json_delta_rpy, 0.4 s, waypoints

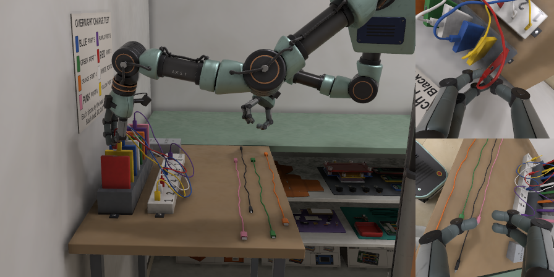R 447 -122 997, 14 60 -78, 61 57 55, 22, tips 0 -20 130, 12 19 131, -12 19 131. L 666 428 1062, 34 -14 -93, -76 54 -36, 0, tips 0 6 143, 12 -10 146, -12 3 143. Base. Camera -5 1410 1398, 36 -89 -27, -92 -38 1

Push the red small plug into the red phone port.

{"right": {"position": {"x": 0.0, "y": -0.2, "z": -0.1}, "thumb": {"thumb_x": 0.0, "thumb_y": 0.3, "thumb_z": 0.0}, "index": {"index_x": 0.0, "index_y": -0.1, "index_z": 0.1}, "middle": {"middle_x": 0.0, "middle_y": -0.3, "middle_z": -0.1}}, "left": {"position": {"x": -2.1, "y": 3.4, "z": -7.6}, "rotation": {"roll": 0.1, "pitch": -0.1, "yaw": 0.2}, "thumb": {"thumb_x": 0.0, "thumb_y": -26.1, "thumb_z": -17.3}, "index": {"index_x": 0.0, "index_y": 25.2, "index_z": -13.1}, "middle": {"middle_x": 0.0, "middle_y": 16.1, "middle_z": -10.4}}}
